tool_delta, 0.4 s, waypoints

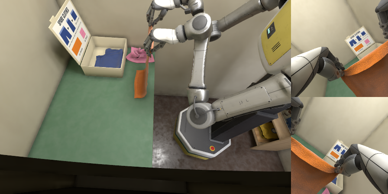R 48 466 729, -39 92 0, -92 -39 1, 0, tips 17 43 135, 26 56 136, 6 55 137, -11 52 131. L 37 465 520, -39 92 4, 91 39 -9, 0, tips 17 -42 135, 26 -55 136, 7 -56 136, -11 -51 132. Base. Camera 1654, 3 87 50, 100 -3 0

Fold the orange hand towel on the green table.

R501469514499500500500t505537482i494479491m500488493r500500500 L501531514501500500501t504467484i495520491m498511494r500499500 B500500500
